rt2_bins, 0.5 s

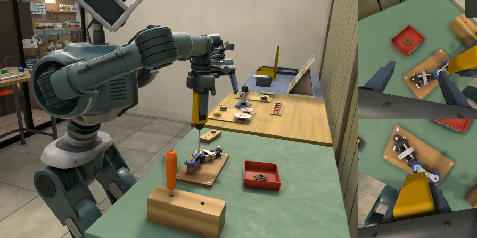R 360 71 217, 0 0 -100, 67 -74 0, 42. L 417 192 262, 41 -50 -77, -77 -64 0, 80. Base. Camera 629 -897 516, -32 89 -32, 94 34 2

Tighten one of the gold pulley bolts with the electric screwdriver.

0 128 128 128 128 128 128 181 128 128 128 128 128 128 69 128 128 128
